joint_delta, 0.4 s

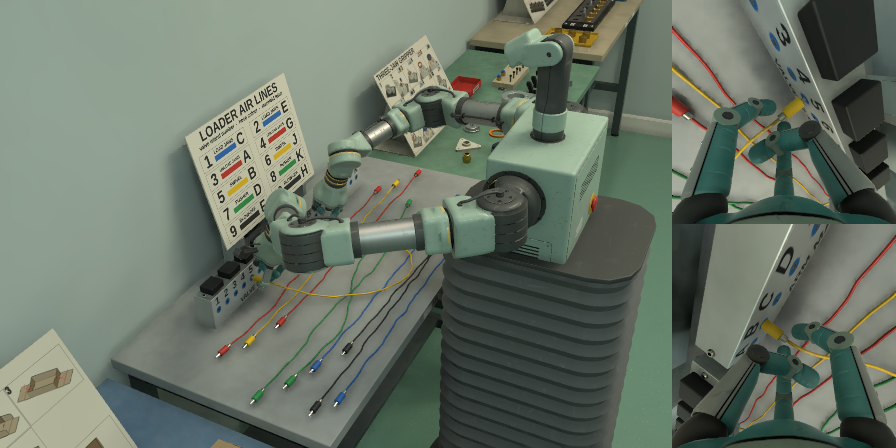R joints 84 18 -99 83 -140 84 47, 625 -67 53, 36 0 -93, -93 -1 -36, 28, tips 0 28 102, 17 9 146, -17 9 147. L joints 87 36 -104 90 -133 74 41, 623 212 53, 37 0 -93, 93 0 37, 29, tips 0 -28 103, 17 -9 146, -17 -9 146. Torso joints 393. Base. Camera -312 1406 1160, 43 -72 -54, -87 -49 -5

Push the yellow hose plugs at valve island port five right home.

R500500500500500500500499t500500500i500500499m500500500 L500500500500500500500493t500500500i491504501m508505501 B500500500
